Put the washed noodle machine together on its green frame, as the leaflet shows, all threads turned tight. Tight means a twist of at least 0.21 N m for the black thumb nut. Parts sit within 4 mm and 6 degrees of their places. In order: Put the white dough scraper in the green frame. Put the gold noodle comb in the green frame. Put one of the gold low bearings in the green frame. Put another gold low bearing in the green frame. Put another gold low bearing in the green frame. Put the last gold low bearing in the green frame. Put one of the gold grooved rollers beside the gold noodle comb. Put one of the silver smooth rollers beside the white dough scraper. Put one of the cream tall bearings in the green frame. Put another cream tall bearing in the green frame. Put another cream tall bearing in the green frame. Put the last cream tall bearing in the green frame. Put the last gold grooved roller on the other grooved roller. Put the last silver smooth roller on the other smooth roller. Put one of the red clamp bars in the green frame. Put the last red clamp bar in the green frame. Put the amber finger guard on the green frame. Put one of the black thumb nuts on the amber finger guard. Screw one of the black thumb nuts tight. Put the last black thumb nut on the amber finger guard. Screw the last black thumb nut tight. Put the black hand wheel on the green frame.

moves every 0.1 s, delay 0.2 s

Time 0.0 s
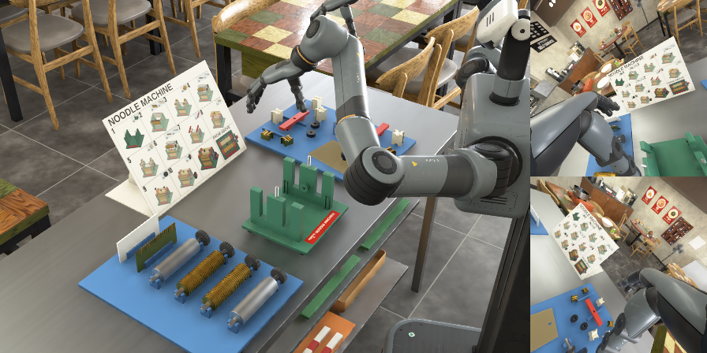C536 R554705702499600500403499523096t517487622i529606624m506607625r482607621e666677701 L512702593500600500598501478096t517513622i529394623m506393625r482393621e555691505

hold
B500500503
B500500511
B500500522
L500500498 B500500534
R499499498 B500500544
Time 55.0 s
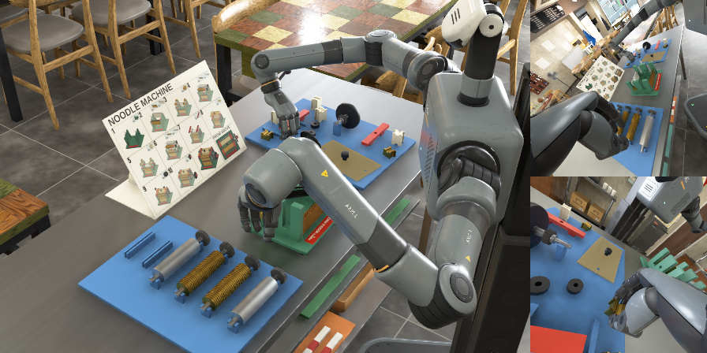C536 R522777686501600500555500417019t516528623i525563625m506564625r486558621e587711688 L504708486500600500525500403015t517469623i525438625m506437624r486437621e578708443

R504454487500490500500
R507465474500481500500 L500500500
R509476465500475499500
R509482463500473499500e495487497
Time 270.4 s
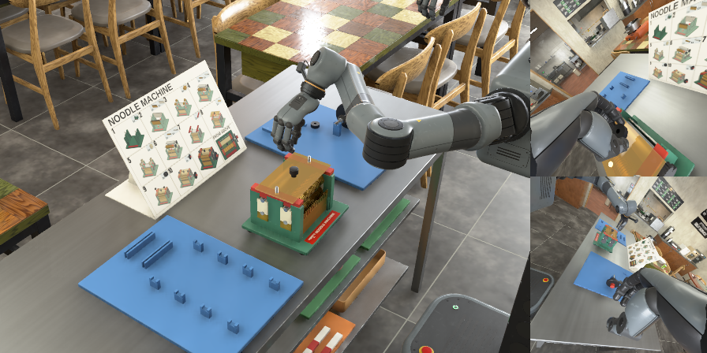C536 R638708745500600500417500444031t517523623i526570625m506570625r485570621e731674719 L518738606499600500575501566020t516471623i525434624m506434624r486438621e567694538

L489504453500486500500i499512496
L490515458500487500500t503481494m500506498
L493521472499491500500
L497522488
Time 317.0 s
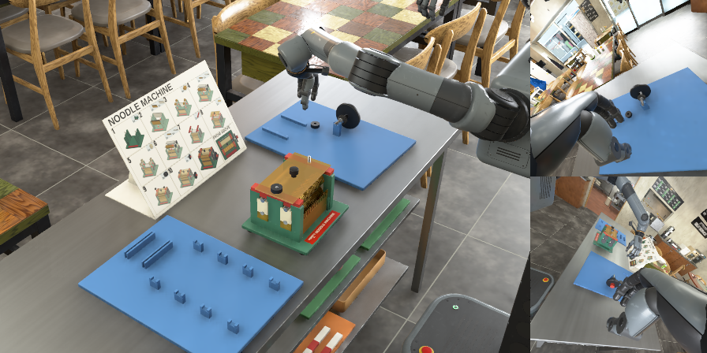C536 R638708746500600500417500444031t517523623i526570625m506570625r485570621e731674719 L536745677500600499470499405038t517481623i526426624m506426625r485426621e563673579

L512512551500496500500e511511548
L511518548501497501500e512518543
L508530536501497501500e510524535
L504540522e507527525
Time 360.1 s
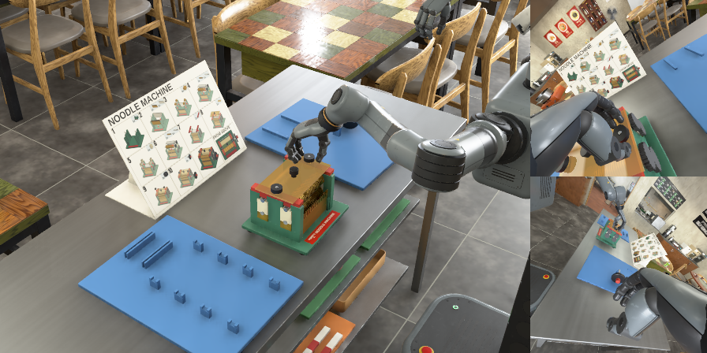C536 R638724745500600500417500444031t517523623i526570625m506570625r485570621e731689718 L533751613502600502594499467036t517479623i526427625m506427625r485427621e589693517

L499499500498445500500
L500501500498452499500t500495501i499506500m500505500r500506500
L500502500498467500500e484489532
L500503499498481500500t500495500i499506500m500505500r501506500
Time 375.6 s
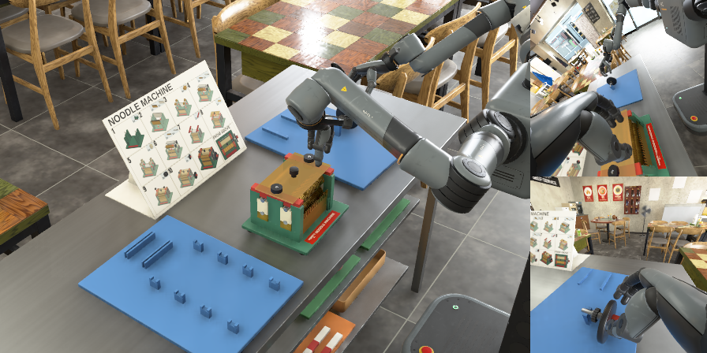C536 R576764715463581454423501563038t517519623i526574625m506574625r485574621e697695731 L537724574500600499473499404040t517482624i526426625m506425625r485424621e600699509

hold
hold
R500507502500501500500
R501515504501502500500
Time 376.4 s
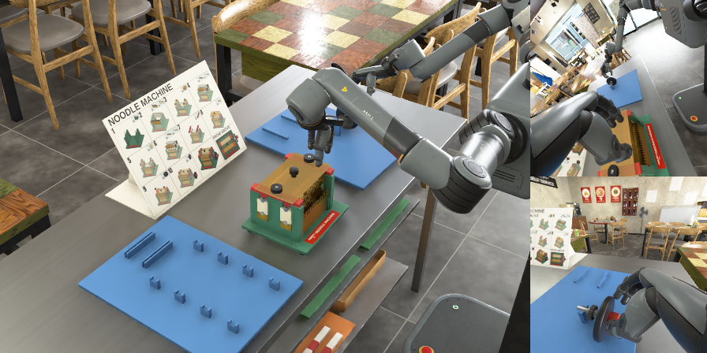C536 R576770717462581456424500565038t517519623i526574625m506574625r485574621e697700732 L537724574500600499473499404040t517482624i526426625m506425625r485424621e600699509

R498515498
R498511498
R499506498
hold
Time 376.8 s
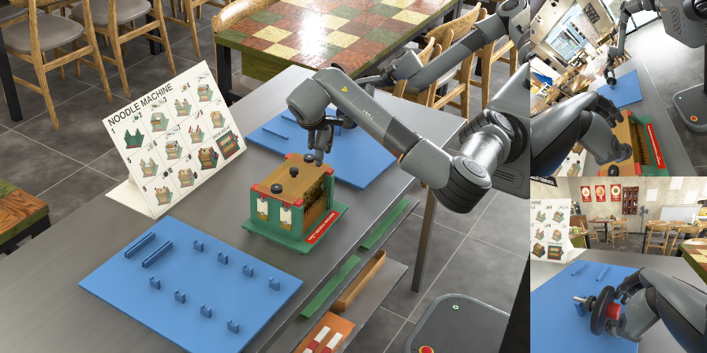C536 R575778716462581456424500565038t517519623i526574625m506574625r485574621e695707733 L537724574500600499473499404040t517482624i526426625m506425625r485424621e600699509

hold
Rt500503500i500498500m500497500r500497500
Rt500508500i499492500m500491500r501491500
Rt500512500i499489500m500488500r501488500
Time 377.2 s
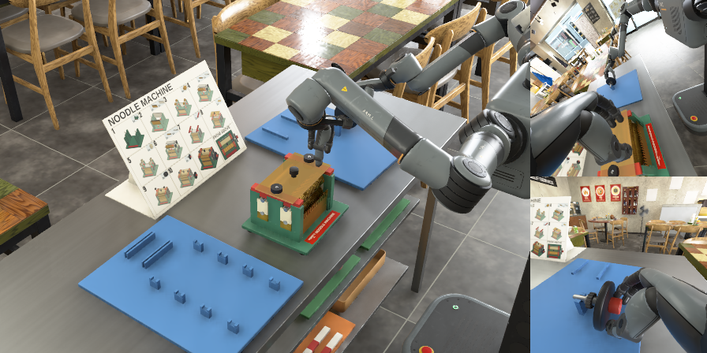C536 R575779716462581456424500565038t517519623i526574625m506574625r485574621e695708733 L537724574500600499473499404040t517482624i526426625m506425625r485424621e600699509

Rt500502500i500497500m500499500r500495500
Rt501503499i500500499m500502499
Rt502512496i500496498m500501498
R500499500t502518494i499492497m500497498
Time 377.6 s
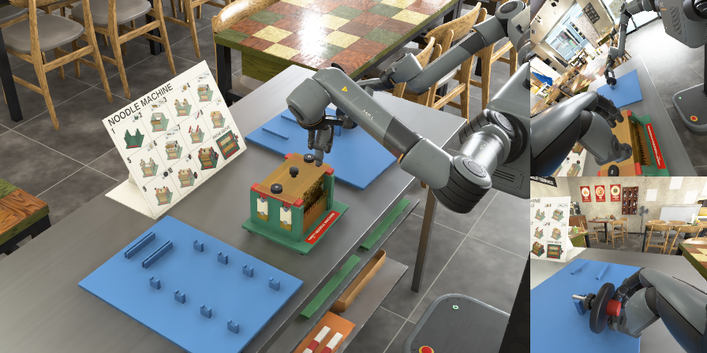C536 R575779716462581456424500565023t517527624i525568625m506565625r486564621e695708733 L537724574500600499473499404040t517482624i526426625m506425625r485424621e600699509

R500491500t501511497i499493498m500498499
R500481500i499490498m500496500r500497500
R500473500t501511497i499487497m500495499e501475496
R500469496t502514496i499486497m500495499e501473495
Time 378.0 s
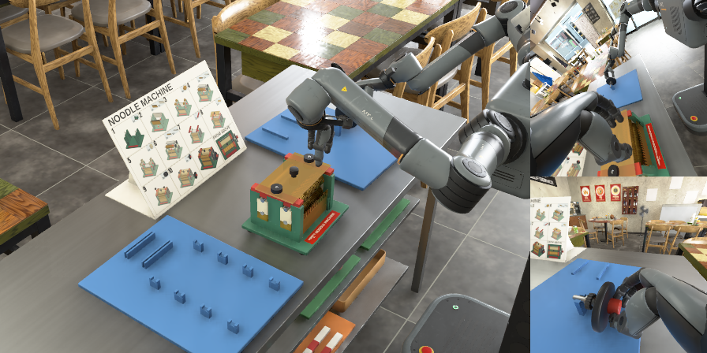C536 R575778716462581456424500565021t517531622i526570624m506567623r486566621e695707733 L537724574500600499473499404040t517482624i526426625m506425625r485424621e600699509

R495472482498499498500t502518494i499486496m500495498e493478495
R489481465497498495500t503522492i499485495m500494498e483483496
R485491455497498495500t504524491i499483495e474488496
R484498451497498495500
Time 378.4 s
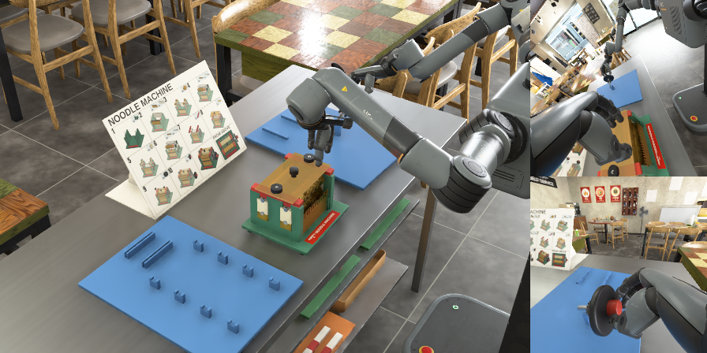C536 R574766713463581454424501565020t516530622i525567624m506565623r486563621e695697732 L537724574500600499473499404040t517482624i526426625m506425625r485424621e600699509

R484501451496498494500t506525491i499482494m500492498r500498500
R484501450496497495500m500491497
R485501451496497495500e463496489
R485501451496498495500e463495486
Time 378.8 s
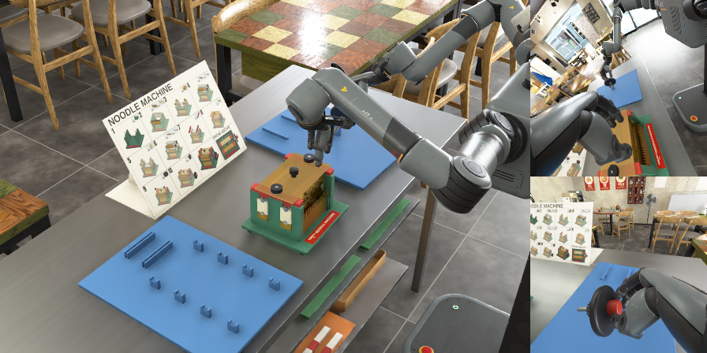C536 R567764691471581449422511562019t515531622i525568625m506566624r486563621e681694729 L537724574500600499473499404040t517482624i526426625m506425625r485424621e600699509

R484502451496498495500e463497484
R484502451497498495500e463499482
R484500451497498495500e464498479
R485502451496498495500e465500477
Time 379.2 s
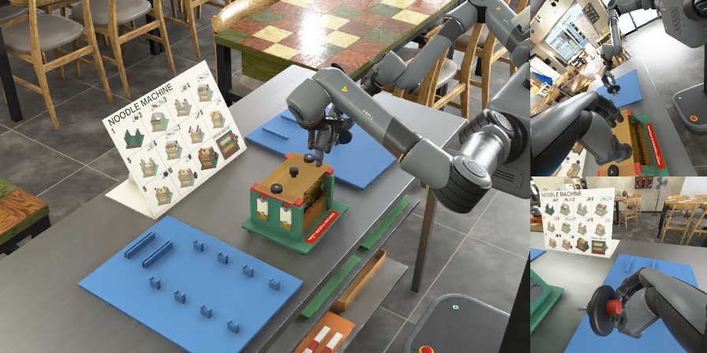C536 R560765669480580443421521558019t516531622i525568625m506565624r486561621e665692724 L537724574500600499473499404040t517482624i526426625m506425625r485424621e600699509

R486508454496498496500e467506477
R487514459497498496500e470510478
R492518474498499498500e479513485
R497518489
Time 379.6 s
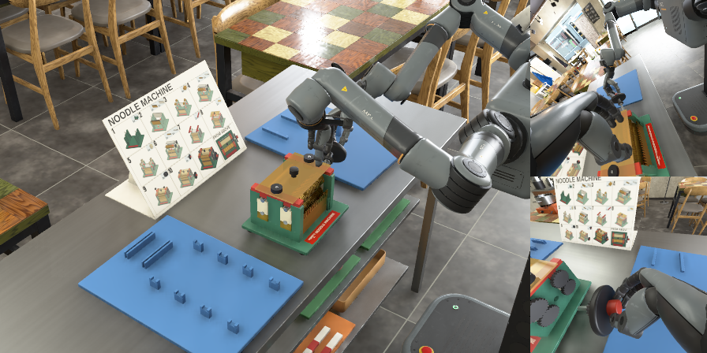C536 R553767647488578438421531554019t516531622i525568625m506565624r486561621e649693714 L537724574500600499473499404040t517482624i526426625m506425625r485424621e600699509

R500511498499500500500
hold
hold
hold
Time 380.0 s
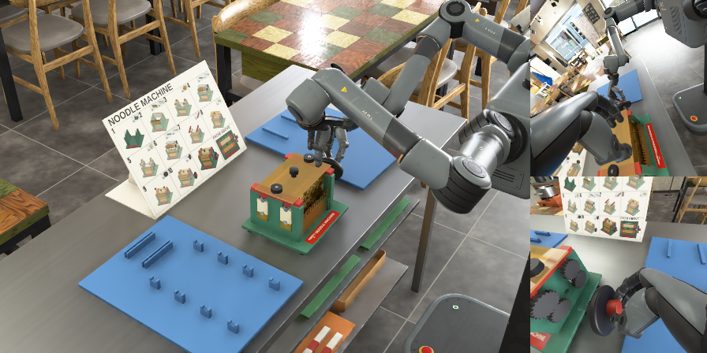C536 R551775640491577436422534552019t516531622i525568625m506565624r486561621e642698709 L537724574500600499473499404040t517482624i526426625m506425625r485424621e600699509

R501501501497502502500
R502501503493505504500
R502501503490507506500
R502501502488508508500
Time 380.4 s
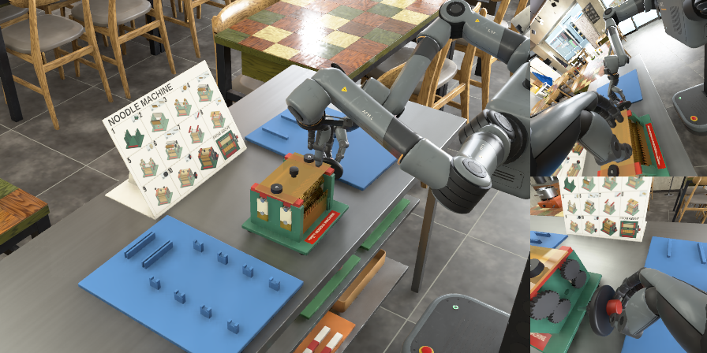C536 R551775640489575435422534552019t516531622i525568625m506565624r486561621e643699710 L537724574500600499473499404040t517482624i526426625m506425625r485424621e600699509

R502502501487509508500
R502501500488508508500
R502500500491506507500
R501500500493504505500t506524491i498481493
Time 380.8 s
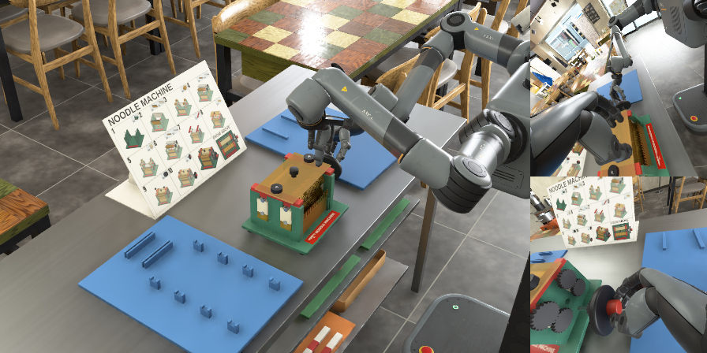C536 R551775641474562426425535556019t516531622i525568625m506565624r486561621e649713718 L537724574500600499473499404040t517482624i526426625m506425625r485424621e600699509

R500500500496502502500
hold
hold
hold
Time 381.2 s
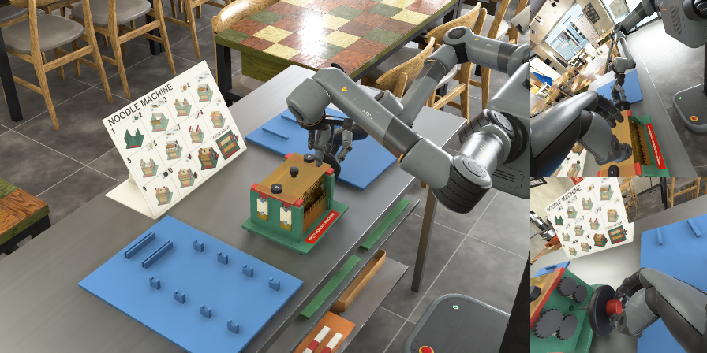C536 R551776641465553423426535558019t517531622i525567624m506565624r486561621e653724721 L537724574500600499473499404040t517482624i526426625m506425625r485424621e600699509

R501499500
hold
R500499499
R498498496501498500500e498504498
R496498493e496507496
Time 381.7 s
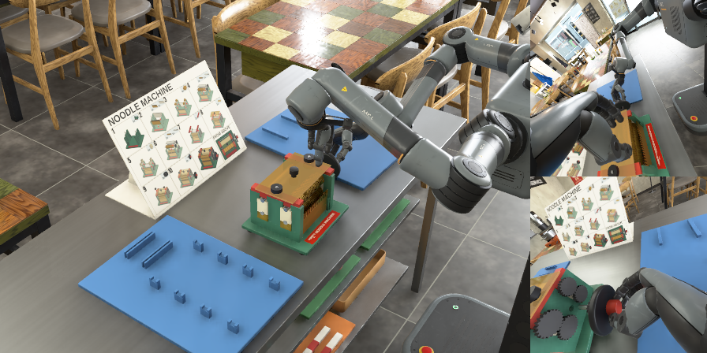C536 R551775641465553423426535558019t517531622i525568624m506565624r486561621e653724721 L537724574500600499473499404040t517482624i526426625m506425625r485424621e600699509

R494499491500499500500e493506494
R495499493e495506495
hold
R500499500
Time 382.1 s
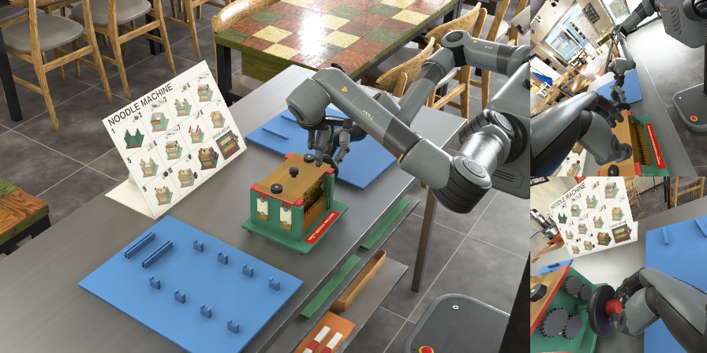C536 R549775637467553422425535556019t517531622i525568624m506565623r486561621e651726719 L537724574500600499473499404040t517482624i526426625m506425625r485424621e600699509

hold
hold
R499500499
R498501498500499501500
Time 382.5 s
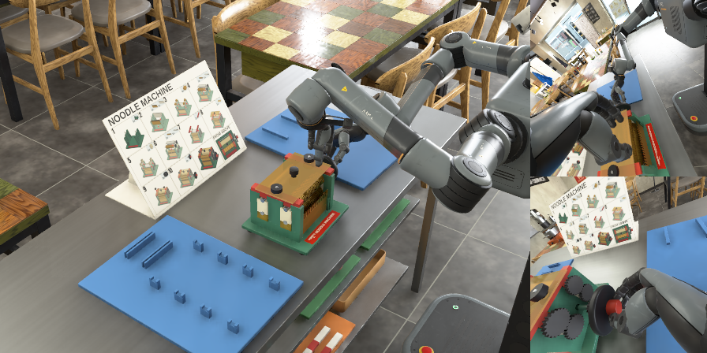C536 R549775637467553422425535556019t517531622i525568624m506565623r486561621e651727718 L537724574500600499473499404040t517482624i526426625m506425625r485424621e600699509

R498500497
R498500496
R498499496
R498499497
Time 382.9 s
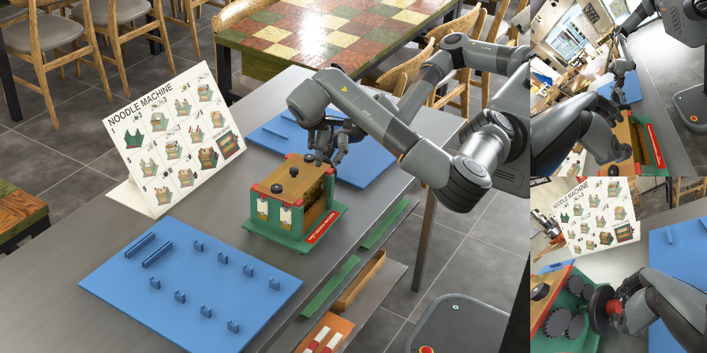C536 R548775636467553422424535556019t517531622i525568624m506565623r486561621e650727718 L537724574500600499473499404040t517482624i526426625m506425625r485424621e600699509

R499499498
hold
hold
hold
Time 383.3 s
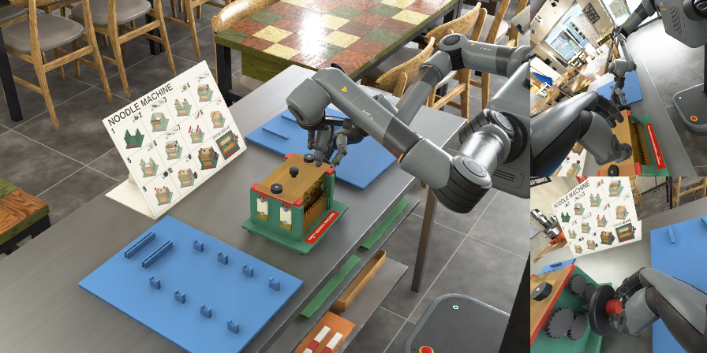C536 R547775635467553422424534556019t517531622i525568624m506565623r486561621e649728717 L537724574500600499473499404040t517482624i526426625m506425625r485424621e600699509

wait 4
R498499495
R495499490499499500500
R493499489
R494499490
R496499493t504524492m500492497
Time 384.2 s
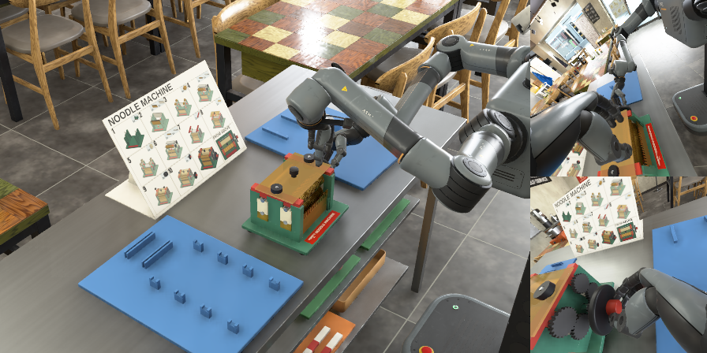C536 R546775633467553422424535555019t517531622i525568624m506564623r486561621e648728715 L537724574500600499473499404040t517482624i526426625m506425625r485424621e600699509

R497499495
hold
R499499497500500500500
hold
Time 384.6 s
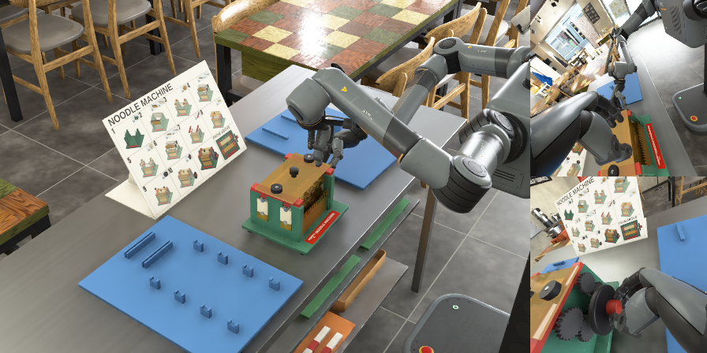C536 R544775630468553421424535555019t517531623i525567624m506564623r486561621e645729713 L537724574500600499473499404040t517482624i526426625m506425625r485424621e600699509

hold
R501500500
R501501501t504519494i499486496m500494498
R501501501500501500500t501507498i500495499m500498499
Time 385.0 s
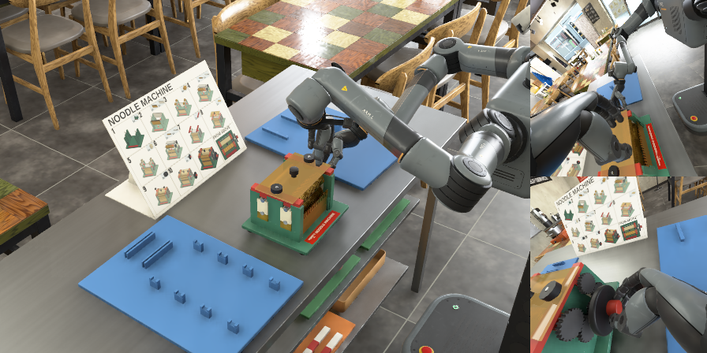C536 R544775630468553422424535555019t516530623i525567624m506564623r486561621e645729712 L537724574500600499473499404040t517482624i526426625m506425625r485424621e600699509

R501500501t500499500i500501500m500501500r500501500
Rt500499500i500501500m500501500r500502500
Rt500498500i500502500m500502500r500503500
R500500501t500498500i500502500m500502500r500503500
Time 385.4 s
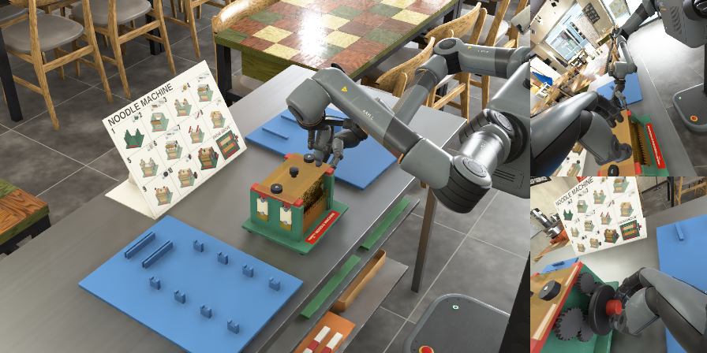C536 R544776630467553422425535555021t516529623i525568625m506565624r486561621e645729713 L537724574500600499473499404040t517482624i526426625m506425625r485424621e600699509

Rt500497500i500503500m500503500r500503500
Ri500502500m500503500
Ri500499500
Rt500497500m500501500r500503500
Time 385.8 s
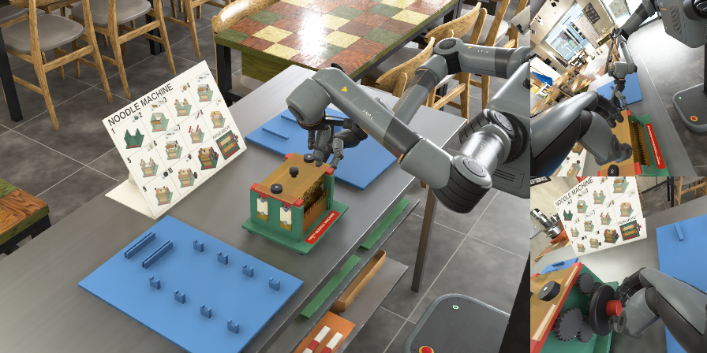C536 R544776630467553422425535555026t516527623i526571625m506568624r486565621e645729713 L537724574500600499473499404040t517482624i526426625m506425625r485424621e600699509

R501499501r499506500
R503495507t501498500i500501500e504491506
R506489514i500501500
R507479515
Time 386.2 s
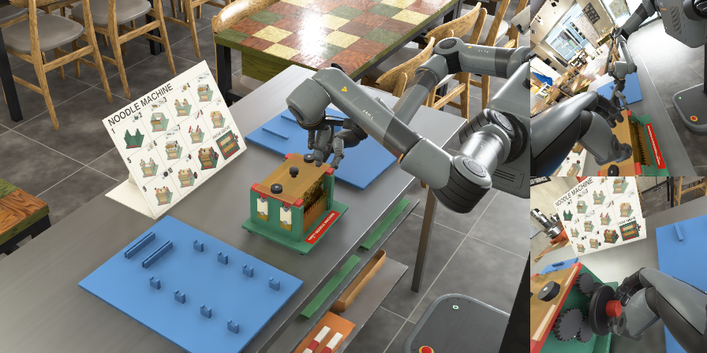C536 R544775631467553422425535555030t516524623i526570625m506570624r485570621e646729713 L537724574500600499473499404040t517482624i526426625m506425625r485424621e600699509

R506470513m500501500
R503463508m500501501e505468507
R501460502
R500459500
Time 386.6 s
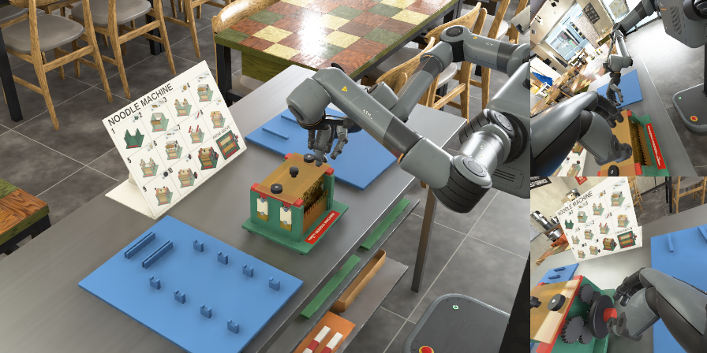C536 R547765637467552422425535556031t517523623i526571625m506571624r485572621e649722718 L537724574500600499473499404040t517482624i526426625m506425625r485424621e600699509

R501460500
R500466500e502472498
R500476500e502478498
R500487500e501491499
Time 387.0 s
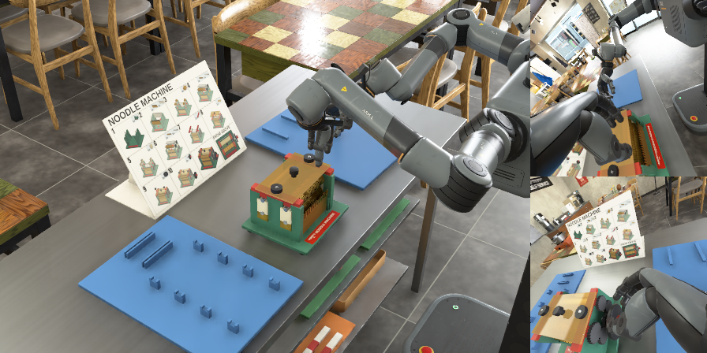C536 R547747637467552422425535555032t517523623i526571625m506571625r485572621e651709719 L537724574500600499473499404040t517482624i526426625m506425625r485424621e600698509

hold
hold
hold
hold
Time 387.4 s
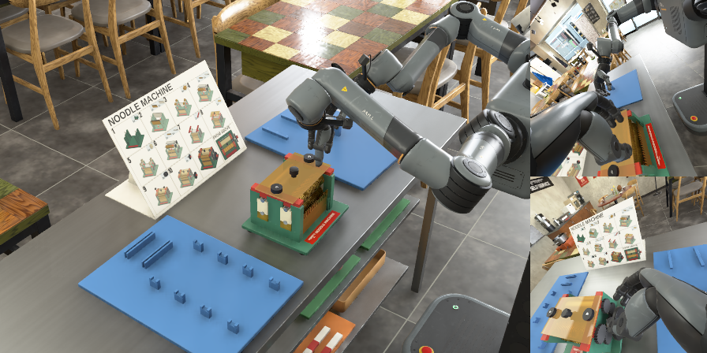C536 R547742637467552422425535555032t517523623i526571625m506571625r485572621e651703719 L537724574500600499473499404040t517482624i526426625m506425625r485424621e600699509

hold
hold
hold
hold
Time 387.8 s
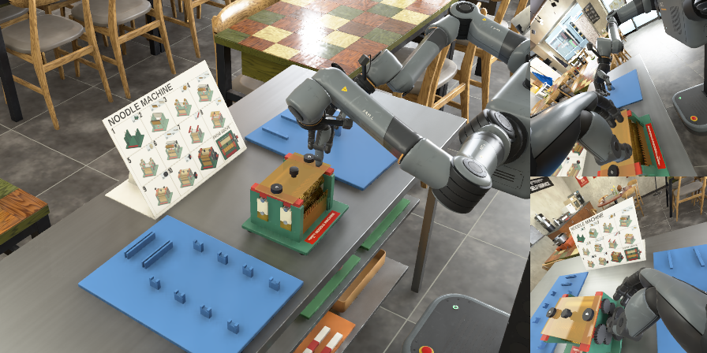C536 R547742637467552422425535555032t517523623i526571625m506571625r485572621e651703719 L537724574500600499473499404040t517482624i526426625m506425625r485424621e600699509

hold
hold
hold
hold
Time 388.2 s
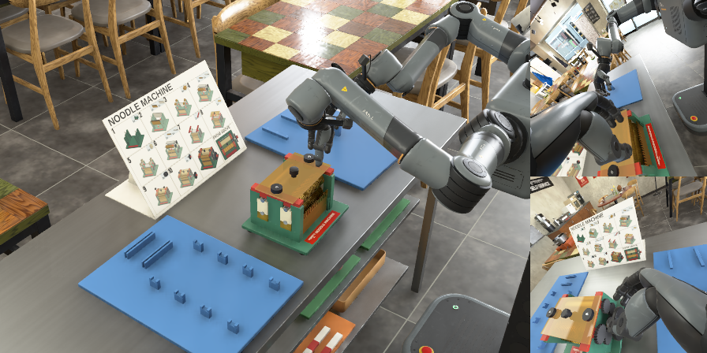C536 R547742637467552422425535555032t517523623i526571625m506571625r485572621e651703719 L537724574500600499473499404040t517482624i526426625m506425625r485424621e600699509

done
